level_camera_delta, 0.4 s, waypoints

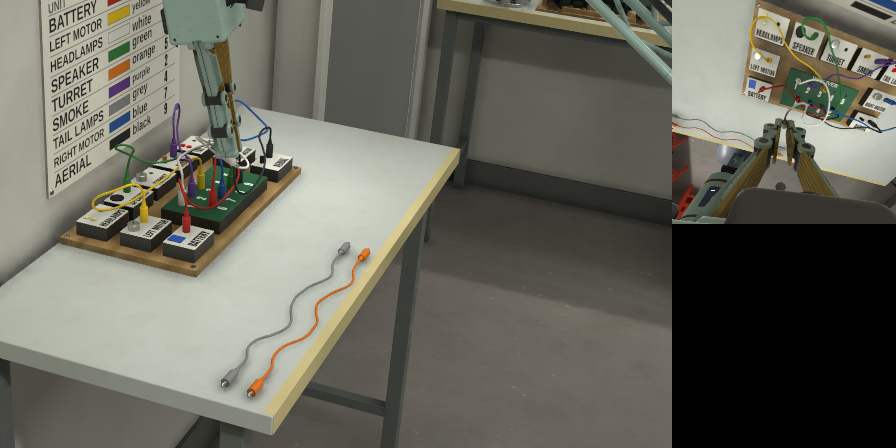R -112 634 1536, 20 98 -3, 17 0 99, 10. Camera 1577, 3 44 90, 100 -8 0

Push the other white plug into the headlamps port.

R415497493504481556490
